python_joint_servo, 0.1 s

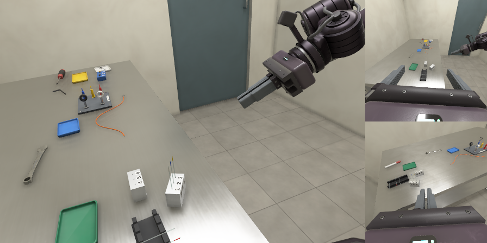R joints 45 24 -60 124 -50 -76 -77, 478 58 177, 78 31 -54, 36 -93 -2, 5. L joints 92 129 -86 105 -38 63 -125, 356 495 322, 71 -66 -24, -69 -71 -10, 110. Torso joints 691. Camera 430 529 397, 33 -81 -49, -94 -33 -9
right.servo_j([0.777, 0.422, -1.050, 2.160, -0.869, -1.335, -1.342])
right.gripper.move(0.005)
left.servo_j([1.610, 2.255, -1.503, 1.837, -0.657, 1.101, -2.187])
left.gripper.move(0.110)
torso.move(0.691)

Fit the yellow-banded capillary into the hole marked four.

right.servo_j([0.729, 0.176, -1.049, 1.983, -0.893, -1.550, -1.333])
right.gripper.move(0.008)
left.servo_j([1.612, 2.256, -1.504, 1.840, -0.657, 1.100, -2.187])
